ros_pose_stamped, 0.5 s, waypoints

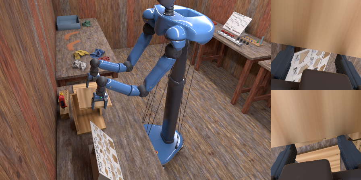R 616 -96 314, 18 -2 -98, 98 1 18, 80. L 613 181 314, 18 2 -98, -98 -1 -18, 80. Base. Camera 725 1312 1300, -26 -76 -60, -95 32 2
right_pose: {position: {x: 0.6161, y: -0.0963, z: 0.3138}, orientation: {x: 0.700, y: 0.708, z: 0.055, w: 0.071}}
right_gripper: {position: 0.0798}
left_pose: {position: {x: 0.6135, y: 0.1813, z: 0.3145}, orientation: {x: -0.710, y: 0.699, z: -0.057, w: 0.072}}
left_gripper: {position: 0.0802}
base: {forward: 0.0000, left: 0.0000, turn_left: 0.000}

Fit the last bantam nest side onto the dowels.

right_pose: {position: {x: 0.6821, y: -0.1348, z: 0.3109}, orientation: {x: 0.702, y: 0.712, z: 0.004, w: 0.005}}
left_pose: {position: {x: 0.6790, y: 0.1281, z: 0.3117}, orientation: {x: -0.713, y: 0.701, z: -0.004, w: 0.002}}
base: {forward: -0.0002, left: 0.0001, turn_left: 0.000}
